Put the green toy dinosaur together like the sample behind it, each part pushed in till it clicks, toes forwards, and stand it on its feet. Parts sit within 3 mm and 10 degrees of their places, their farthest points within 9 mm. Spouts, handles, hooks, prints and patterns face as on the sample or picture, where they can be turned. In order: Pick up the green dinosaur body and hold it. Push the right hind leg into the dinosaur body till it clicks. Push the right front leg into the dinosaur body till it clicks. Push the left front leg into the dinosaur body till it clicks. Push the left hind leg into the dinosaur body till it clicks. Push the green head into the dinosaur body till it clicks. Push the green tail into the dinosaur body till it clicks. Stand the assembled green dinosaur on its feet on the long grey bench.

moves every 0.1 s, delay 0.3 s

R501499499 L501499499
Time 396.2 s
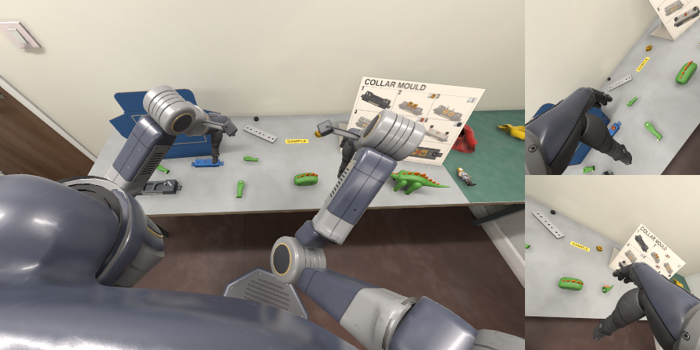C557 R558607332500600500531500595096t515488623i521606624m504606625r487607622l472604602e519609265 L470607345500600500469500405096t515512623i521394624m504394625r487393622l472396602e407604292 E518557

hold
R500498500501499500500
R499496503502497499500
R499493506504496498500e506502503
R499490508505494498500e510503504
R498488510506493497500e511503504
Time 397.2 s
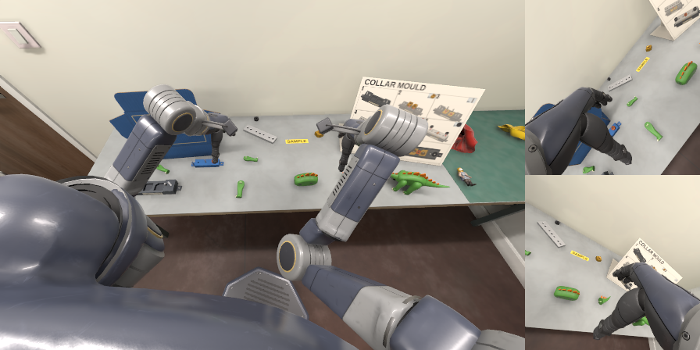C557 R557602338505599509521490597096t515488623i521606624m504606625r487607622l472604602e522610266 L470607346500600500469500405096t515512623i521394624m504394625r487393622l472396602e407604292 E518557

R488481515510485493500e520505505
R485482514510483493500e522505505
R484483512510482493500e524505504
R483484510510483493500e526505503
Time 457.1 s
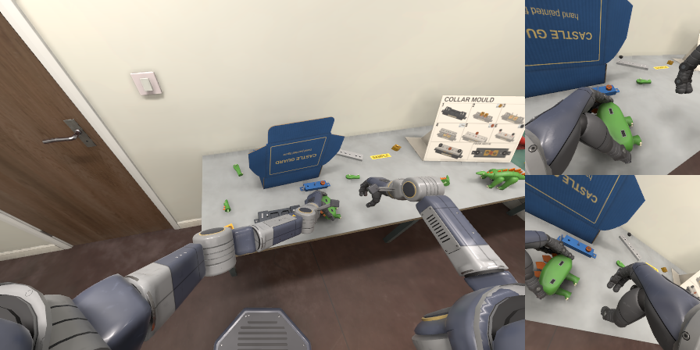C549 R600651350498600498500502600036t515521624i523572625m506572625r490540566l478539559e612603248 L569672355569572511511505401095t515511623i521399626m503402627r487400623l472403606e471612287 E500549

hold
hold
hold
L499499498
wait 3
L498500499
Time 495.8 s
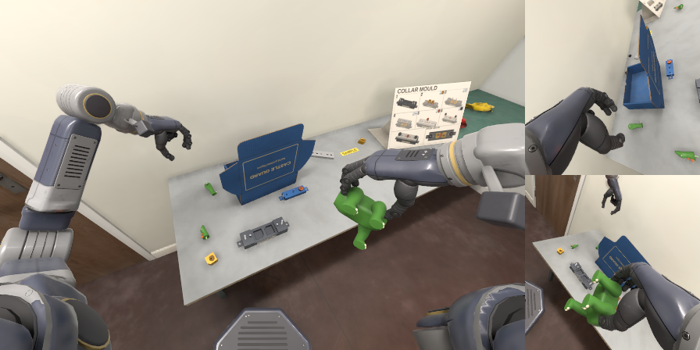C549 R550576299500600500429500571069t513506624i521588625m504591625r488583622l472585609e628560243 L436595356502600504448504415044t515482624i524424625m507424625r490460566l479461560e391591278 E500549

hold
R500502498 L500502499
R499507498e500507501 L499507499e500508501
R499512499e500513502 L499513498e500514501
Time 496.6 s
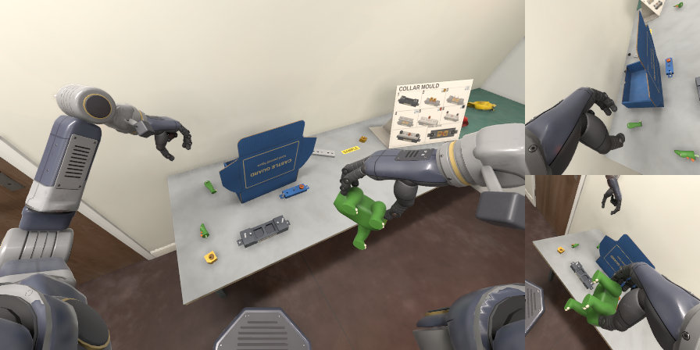C549 R550576299500600500429500571069t513506624i521588625m504591625r488583621l472585609e628559243 L436595356502600504448504415044t515482624i524424625m507424625r490460566l479461560e392590278 E500549

R500519498e500520501 L500519498e500520501
R500518498e500519501 L500518499e500519501
R500519499e500519501 L500519499e500519501
R500519499e500520501 L500520499e500520501
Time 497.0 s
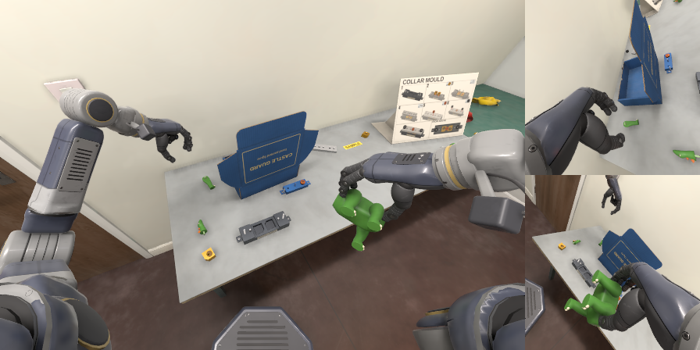C549 R550578299500600500429500571069t513506624i521588625m504591625r488583621l472585609e628560243 L436596356502600504448504415044t515482624i524424625m507424625r490460566l479461560e392591277 E500549

R500520499e500521502 L500521499e500521501
R500520499e500520502 L500520499e501521501
R500518499e500519501 L499519499e501520501
R499518498e500519501 L499519499e500519500
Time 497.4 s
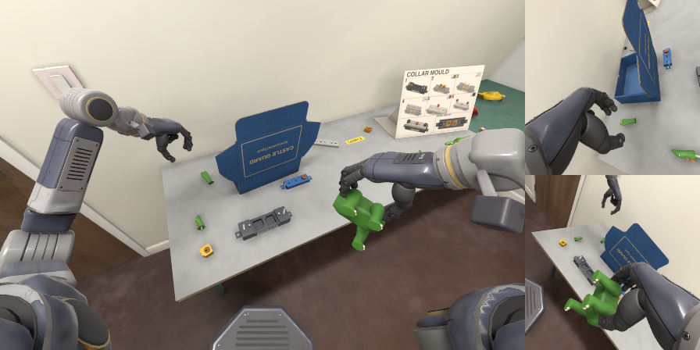C549 R551577299500600500429500571069t513506624i521588625m504591625r488583621l472585609e628560243 L436596356502600504448504415044t515482624i524424625m507424625r490460566l479461560e392591278 E500549

R499519498e500519501 L500519498e500519500
R500519499e500519501 L500519498e500519501
R500519499e500520501 L500520499e500520501
R500519499e500520501 L500519499e501520501
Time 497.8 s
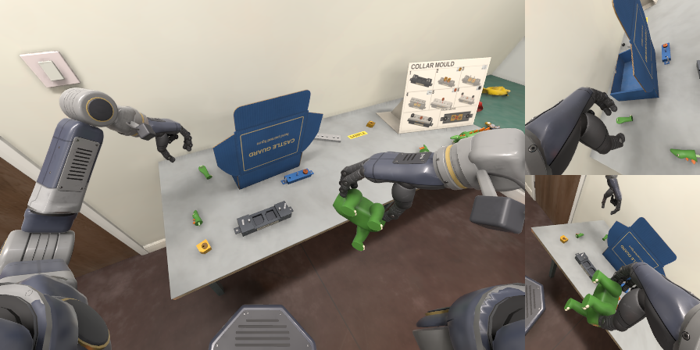C549 R550578298500600500429500571069t513506624i521588625m504591625r488583621l472585609e628560243 L436596356502600504448504415044t515482624i524424625m507424625r490460566l479461560e392591278 E500549

R500518499e500518501 L500518499e501519501
R500517499e500517501 L500517499e500518501
R500517499e500518501 L500517499e500518501
R500515499e500516502 L500515499e500517502
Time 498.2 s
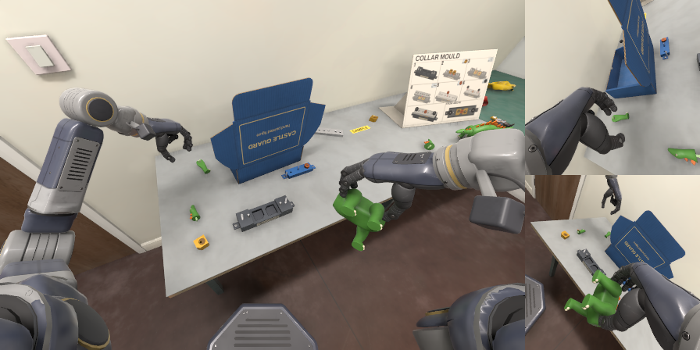C549 R550578299500600500429500571069t513506624i521588625m504591625r488583622l472585609e628560243 L436596356502600503448504415044t515482624i524424625m507424625r490460566l479461560e392591278 E500549

R500510499e500512503 L500511499e499513503
R500504498 L500505499
hold
hold
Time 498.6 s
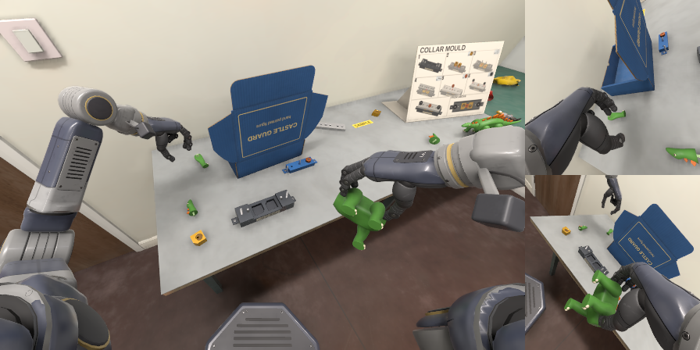C549 R551576299500600500429500571069t513506624i521588625m504591625r488583621l472585609e628559243 L436595356502600503448504415044t515482624i524424625m507424625r490460566l479461560e392591278 E500549

hold
hold
L499506506500502500500
L499512515500505500500
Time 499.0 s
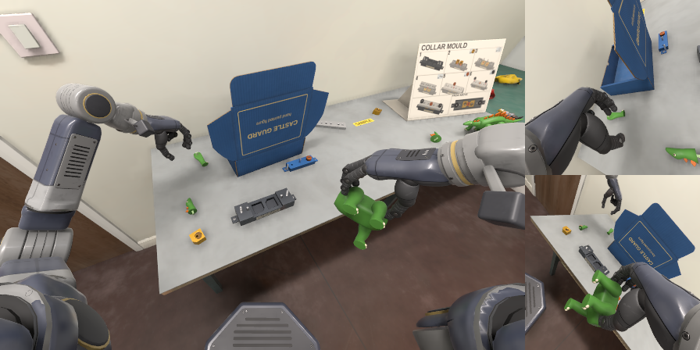C549 R551576298500600500429500571069t513506624i521588625m504591625r488583621l472585609e628560243 L436594356502600504448504415044t515482624i524424625m507424625r490460566l479461560e392591278 E500549

L499520525499508500500
Rt500523498 L500526533499511501500
L499529537499513501500
L499530538499513501500
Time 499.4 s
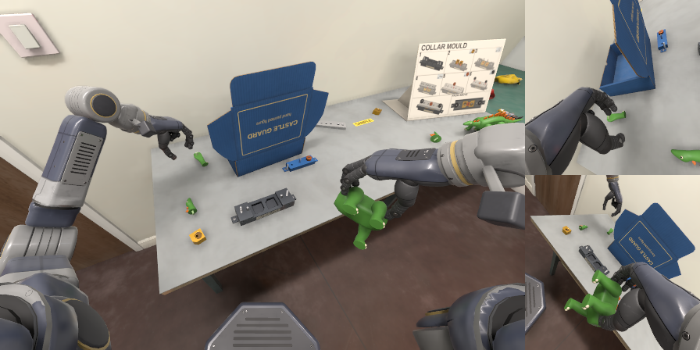C549 R551576299500600500429500571069t513506624i521588625m504591625r488583621l472585609e628560243 L436598361502600503444504417044t515482624i524424625m507424625r490460566l479461560e393591280 E500549

L499529538500512501500
L499527535500512500500
L499520527500510500500
L499513518501506500500
